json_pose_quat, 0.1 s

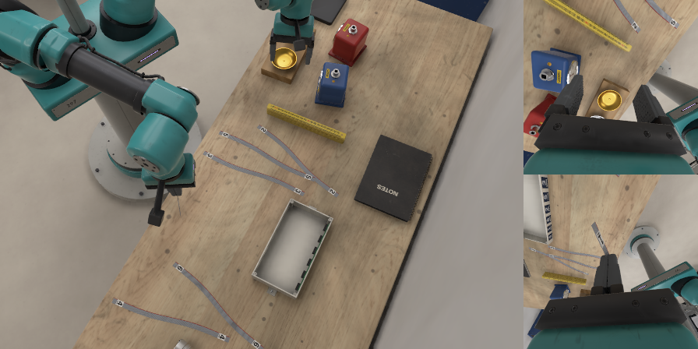R 724 -97 255, 0 0 -100, -59 -81 0, 0. L 575 348 172, 22 -23 -95, -71 -70 1, 80. Camera 1109 -176 1144, -30 24 -92, 63 78 0
{"right": {"position": [0.724, -0.097, 0.255], "rotation": [0.001, 0.951, -0.308, -0.002], "gripper": 0.000}, "left": {"position": [0.575, 0.348, 0.172], "rotation": [0.065, 0.911, -0.381, 0.146], "gripper": 0.080}}

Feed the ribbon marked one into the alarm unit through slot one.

{"right": {"position": [0.722, -0.067, 0.248], "rotation": [0.001, 0.993, -0.117, -0.002]}}
